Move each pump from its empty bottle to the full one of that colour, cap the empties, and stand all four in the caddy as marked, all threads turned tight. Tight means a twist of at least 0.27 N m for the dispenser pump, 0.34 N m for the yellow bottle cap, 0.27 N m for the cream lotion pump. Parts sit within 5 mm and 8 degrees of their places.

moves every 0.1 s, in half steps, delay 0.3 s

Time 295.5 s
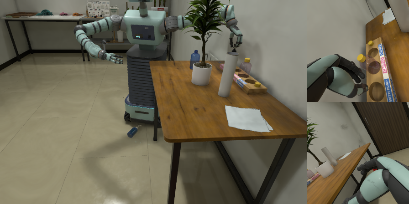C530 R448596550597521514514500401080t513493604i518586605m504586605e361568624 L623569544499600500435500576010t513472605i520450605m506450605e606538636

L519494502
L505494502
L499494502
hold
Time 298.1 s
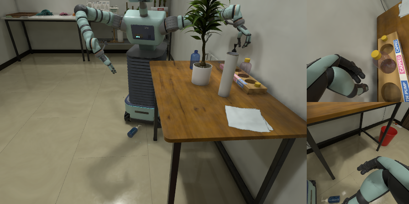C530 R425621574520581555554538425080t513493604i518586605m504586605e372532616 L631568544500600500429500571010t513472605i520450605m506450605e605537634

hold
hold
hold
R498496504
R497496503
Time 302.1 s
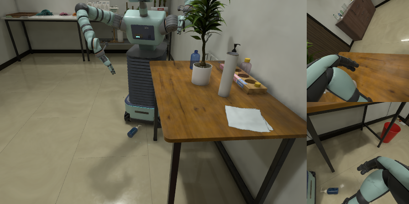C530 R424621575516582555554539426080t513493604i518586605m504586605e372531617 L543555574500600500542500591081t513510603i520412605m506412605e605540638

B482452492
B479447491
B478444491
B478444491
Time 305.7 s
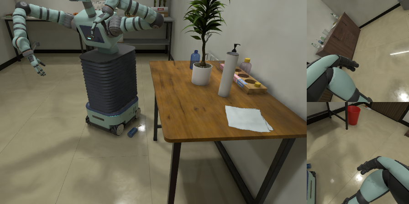C530 R311622561530582549533539414080t513493604i518586605m504586605e272531614 L425555528500600500564500576081t513510603i520412605m506412605e503540573

hold
R499502502 L499502502
R499518502e498522490 L498516499e498498505
R501538503503500499500e494538484 L499536497503500499500e495500515
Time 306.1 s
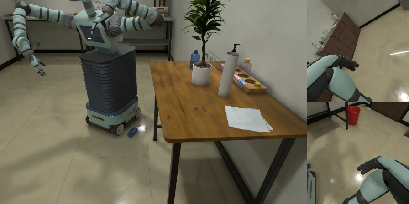C530 R311621561530582549533539414080t513493604i518586605m504586605e272530614 L425555528500600500564500576081t513510603i520412605m506412605e503540573

R499550502e491546481 L497548497e490502526
R498548499e492544483 L496548498e488502536
R501538503e492538488 L500538504e484502541
R501524503e493528490 L502524510e478500545
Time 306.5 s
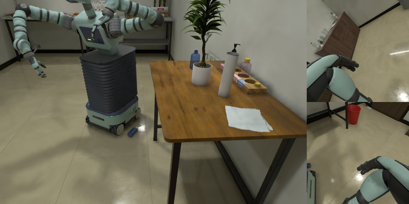C530 R311628561531581550533540415080t513493604i518586605m504586605e271537611 L425562527501600501564499577081t513510603i520412605m506412605e503540578

R501508503497500501500e497516497 L504510511497500501500e473500545
R501494503e503502499 L503496508e479492532
R501490503 L502490505499500502500e491488511
hold
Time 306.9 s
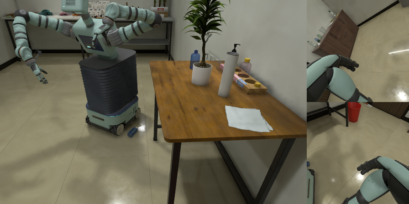C530 R311637561531581549533540414080t513493604i518586605m504586605e269543610 L425570528501600501564499577081t513510603i520412605m506412605e498540589

hold
hold
Lt502499501i500499500
Lt521487502i500491496m500495500
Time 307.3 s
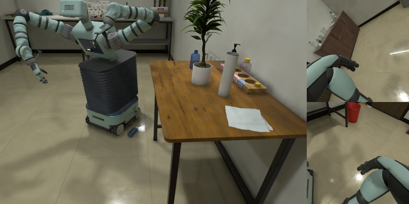C530 R311636561530582549533539414080t513493604i518586605m504586605e270542610 L425569528500600500564500577081t513510603i520412605m506412605e497539592

Lt544461494i501480489m499483497
Lt547438478i502475483m499469488
Lt523426463i502477482m498472486
Lt492437464m499478485
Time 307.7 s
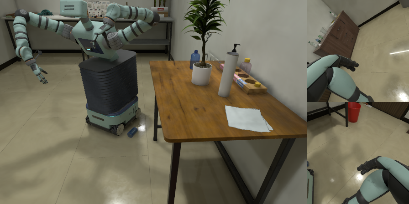C530 R311636561531582549533539414080t513493604i518586605m504586605e270542610 L425569528500600500564500577081t526503605i520408603m506409605e497539592

hold
Lm500494494
Lt491495498i500496496
Lt498499499
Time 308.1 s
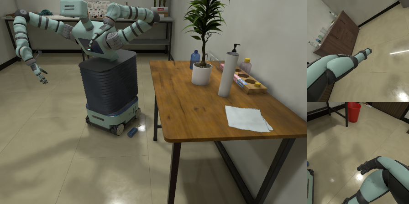C530 R311636561531582549533539414080t513493604i518586605m504586605e270542610 L425569528500600500564500577030t559422567i522385588m504375589e497539592

Lt515513505i499499499m500501501
Lt525540519i497504503m499506504
Lt512569530i496505504m499510504
Lt477586528i497507504m500515503
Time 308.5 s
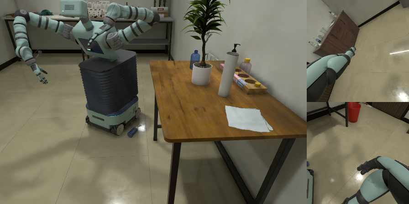C530 R311636561531582549533539414080t513493604i518586605m504586605e270542610 L425569528500600500564500577025t548414563i522381584m504371586e497539592

Lt444578511m500509500
Lt453553496m500506500
Lt473528490
Lt489512493
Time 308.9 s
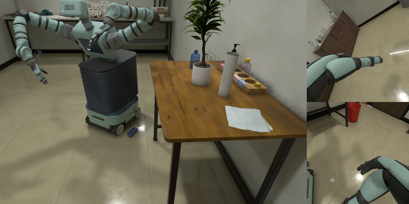C530 R311636561531582549533539414080t513493604i518586605m504586605e270542610 L425570528500600500564500577081t554492598i518389589m503386591e497539592

Lm500501500
Lt497501498
L499498502
L498504499501502498500t498500499
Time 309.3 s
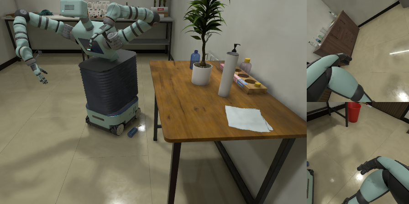C530 R311636561531582549533539414080t513493604i518586605m504586605e270542610 L425570528500600500564500577081t515531591i518390590m503389591e497539592

L494518493505506498500t500500499
L491534485510508498500
L487554481514512498500
L483574479519516496500
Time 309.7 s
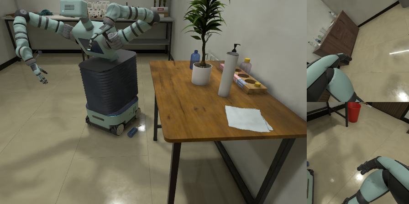C530 R311636561531582549533539414080t513493604i518586605m504586605e270542610 L425571528501600501565498576081t512531589i518390590m503389591e497539589

L478596479524518495500
L476618485527522494500
L474640499531526494500
L472662518535528496500
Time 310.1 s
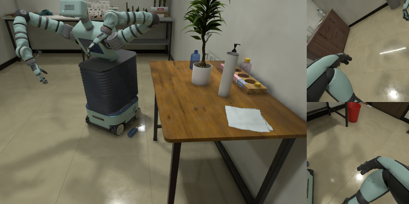C530 R311636561531582549533539414080t513493604i518586605m504586605e270542610 L421586523504599515573487567081t513531589i518390590m503389591e495542574

L474682543539532496500
L489698574540542494500
L507708608540552494500
L532712600525552489500e465636445
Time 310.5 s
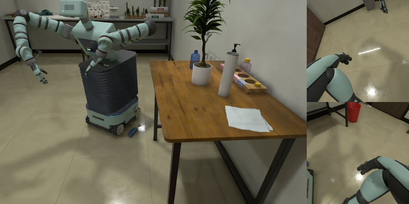C530 R311636561531582549533539414080t513493604i518586605m504586605e270542610 L416620525514591538584469545081t513531589i518390590m503389591e490557552

L568716554497546477500e463628466
L593718528479548469500e462622483
L606708536474558469500e459618495
L610688549474570471500e456612505
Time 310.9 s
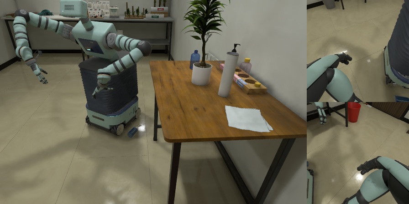C530 R311636561531582549533539414080t513493604i518586605m504586605e270542610 L421667545538578549589455503081t513531589i518390590m503389591e483585539

L605666555476582476500e453610516
L592642559481592483500e453602527
L576620560486598492500e451596535
L553602559490600498500e453588541
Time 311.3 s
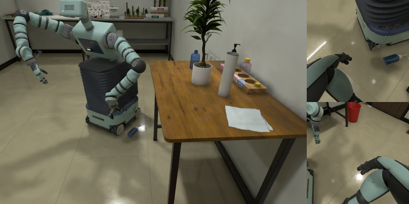C530 R311636561531582549533539414080t513493604i518586605m504586605e270542610 L446713553570571510570434472081t513531589i518390590m503389591e473611541

L529586557494600504500e455580546
L508572556498598510500e456568548
L488560556500594515500e458558549
L476548555503586517500e464548547
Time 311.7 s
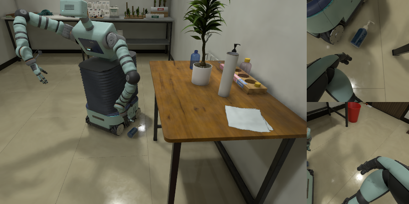C530 R311636561531582549533539414080t513493604i518586605m504586605e270542610 L461740565559566454531428438081t513531589i518390590m503389591e463631550

L470538557505576518500e468540543
L467528553503566517500e470532537
L467520549504556515500
L471514540505542513500
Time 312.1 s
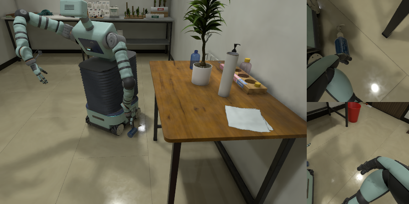C530 R311636561531582549533539414080t513493604i518586605m504586605e270542610 L456753577509571430491431429081t513531589i518390590m503389591e455642561

L480508530503530508500
L487502518502518505500
hold
L500498500
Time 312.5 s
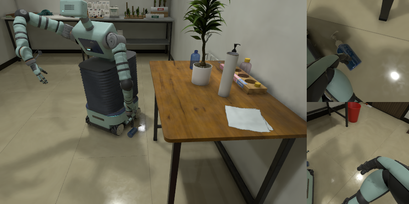C530 R311636561531582549533539414080t513493604i518586605m504586605e270542610 L448758587474572436471431434081t513531589i518390590m503389591e452647567

hold
hold
hold
hold
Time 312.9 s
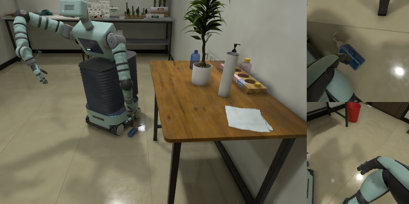C530 R311636561531582549533539414080t513493604i518586605m504586605e270542610 L447759589470572438469431435081t513531589i518390590m503389591e452647567

L501498498
hold
L501498498
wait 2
L495520498509502495500
L489542495518502488500e467514516
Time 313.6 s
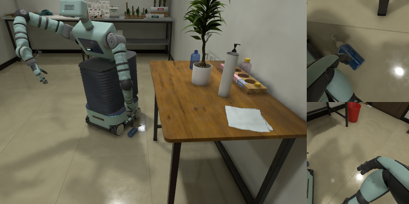C530 R311636561531582549533539414080t513493604i518586605m504586605e270542610 L447759588470572438469431435081t513531589i518390590m503389591e452647567

L489544495520500489500e469516521
L491538496518500493500e471516526
L493530497511502496500e480514530
L498520499503500497500e491512531
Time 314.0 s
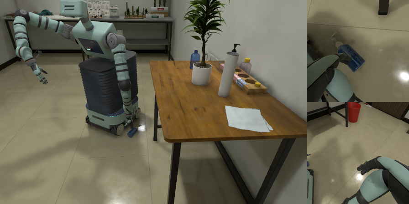C530 R311636561531582549533539414080t513493604i518586605m504586605e270542610 L446767588474580446464440429081t513531589i518390590m503389591e447649571

Le496506520
hold
hold
hold
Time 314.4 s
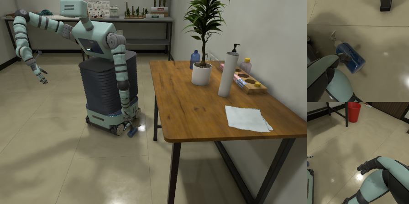C530 R311636561531582549533539414080t513493604i518586605m504586605e270542610 L445772588475583450463444426081t513531589i518390590m503389591e444652576

L500502500
L500506500
L500506500
L500506500
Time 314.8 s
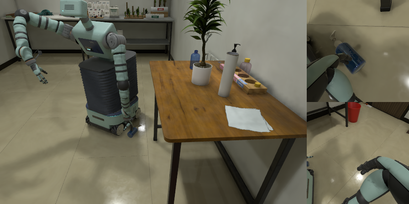C530 R311636561531582549533539414080t513493604i518586605m504586605e270542610 L445772587475583450463444426081t513531589i518390590m503389591e444652577

Lm499498500
Lm499496500
hold
Lm499495500
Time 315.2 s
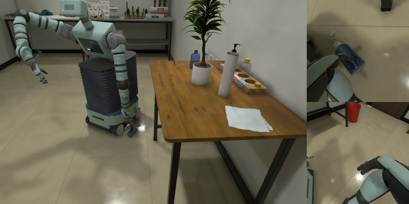C530 R311636561531582549533539414080t513493604i518586605m504586605e270542610 L445773588476584451463446425081t513531589i518390590m504393591e443652579

Lm499494500
L497496497m499493499
L495494496e512498497
L490496498m499493498
L487498499495502502500
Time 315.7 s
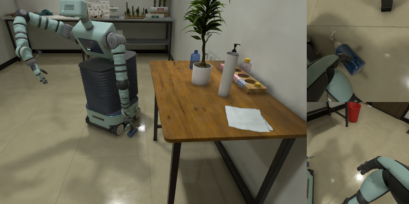C530 R311636561531582549533539414080t513493604i518586605m504586605e270542610 L445773588476584452462446425081t513531589i518390590m504392592e443652578

L490500498
L494504499
L496508498m498497499
L498508499m498497499
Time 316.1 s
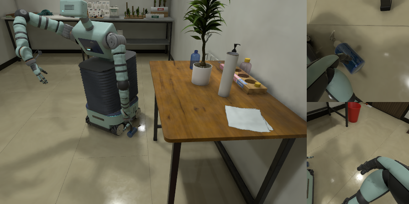C530 R311636561531582549533539414080t513493604i518586605m504586605e270542610 L444772587476584451462445426081t513531589i518390590m504388591e443652577

Lm498497499
L495506498494500504500
hold
hold
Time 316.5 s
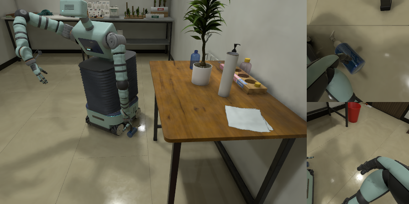C530 R311636561531582549533539414080t513493604i518586605m504586605e270542610 L444773588476585452461447425081t513531588i518390590m504390590e443652578

L492502494m497496500
L489502491
L490500489m497496501
L488500488
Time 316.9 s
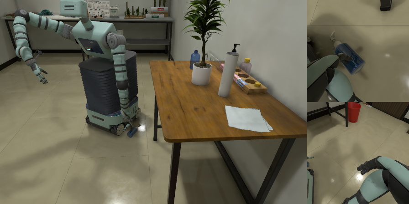C530 R311636561531582549533539414080t513493604i518586605m504586605e270542610 L444773587476585453461447425081t513531588i518390590m504390590e442652578

L488500488m498500502
L490500487m499502503
Lm500505504
Lm501508506
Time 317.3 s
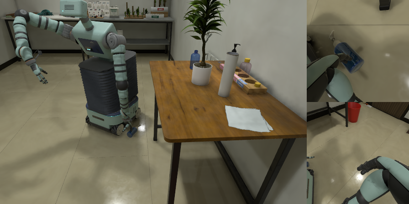C530 R311636561531582549533539414080t513493604i518586605m504586605e270542610 L443773586476585453462447424081t513531588i518390590m502384588e442652576

Lm502509506
Lm503510507
Lm503510506
L497502492m502510506
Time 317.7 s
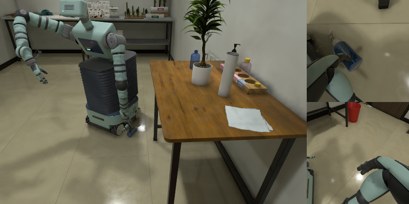C530 R311636561531582549533539414080t513493604i518586605m504586605e270542610 L442773585476584452462446425081t513531588i518390590m501383588e442652576

L494500489
L492500488m501506504
L494500489
L495498487
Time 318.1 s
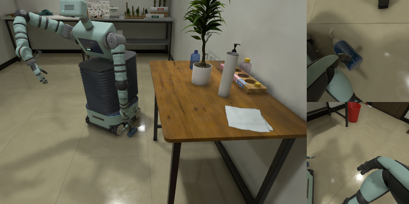C530 R311636561531582549533539414080t513493604i518586605m504586605e270542610 L442773585476584452462446425081t513531588i518390590m504390592e442652576

L494498489m500501501
L496498494m499497498
Lm499495497
Lm499496497
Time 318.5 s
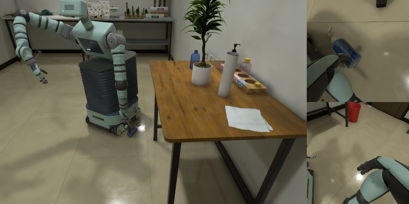C530 R311636561531582549533539414080t513493604i518586605m504586605e270542610 L441773582475583451462445426081t513531589i518390590m504395594e441652575

hold
L502496501
L504488506494500504500
L505478513486502507500
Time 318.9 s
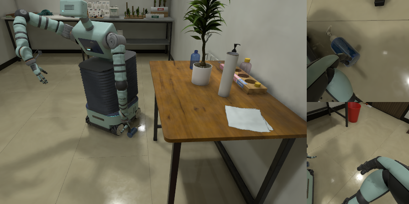C530 R311636561531582549533539414080t513493604i518586605m504586605e270542610 L440773582475583450462444426081t513531589i518390590m503390591e441652575

L509476524478502510500e557496519
L514478533474500515500e559500544
L515484531474500515500e542504554
L512492527477500512500e520508553
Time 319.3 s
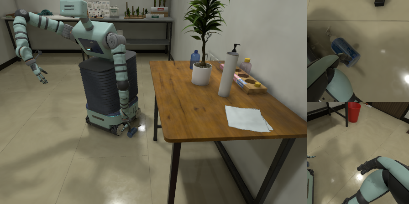C530 R311636561531582549533539414080t513493604i518586605m504586605e270542610 L441770584472578445464438431081t513531589i518390590m503390591e449651576

L509502519488500508500e502508540
L504506506e490506526
L501508503e487506520
L500508500
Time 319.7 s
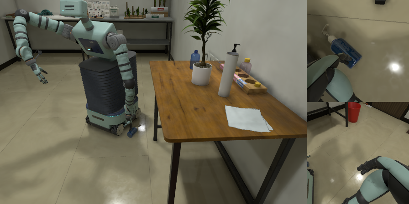C530 R311636561531582549533539414080t513493604i518586605m504586605e270542610 L444768589466565432470424442081t513531589i518390590m503390591e454652586

Lm500498500
L496504498497500501500m500496499
Li499496498m500494498
Li499495497
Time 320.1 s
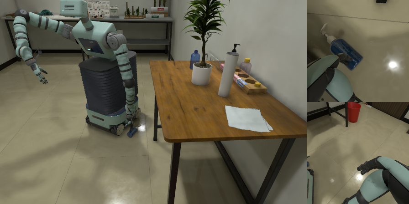C530 R311636561531582549533539414080t513493604i518586605m504586605e270542610 L444769590466566433470424442081t513531589i518392591m504393592e453653588

Li499494496m500491496
L494500493i499493495m500490496
L492500488
L490502487i499493494m500489495
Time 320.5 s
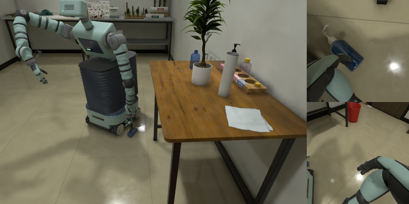C530 R311636561531582549533539414080t513493604i518586605m504586605e270542610 L445770590466567434469426441081t513531589i518394592m503394593e453653588

L490502487i499493495m500490496
L492502488m500490497
hold
hold
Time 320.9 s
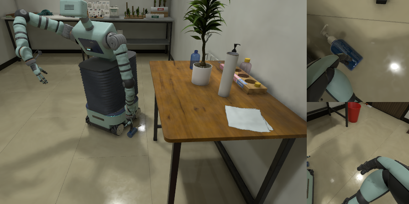C530 R311636561531582549533539414080t513493604i518586605m504586605e270542610 L444770589466567434469426440081t513531589i518390590m503391590e453652586

L494502489
L492502483m501491498
L491502481
L489502480i500498498m501493499
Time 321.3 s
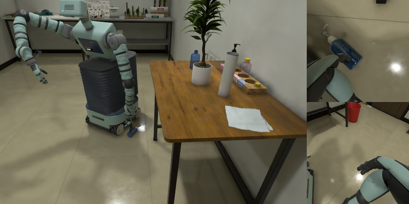C530 R311636561531582549533539414080t513493604i518586605m504586605e270542610 L444769589467568435469427439081t513531588i518389589m503390590e453652586

Lm501494500
Li501503502m501496501
Li501504503m502497503
Lm502498503
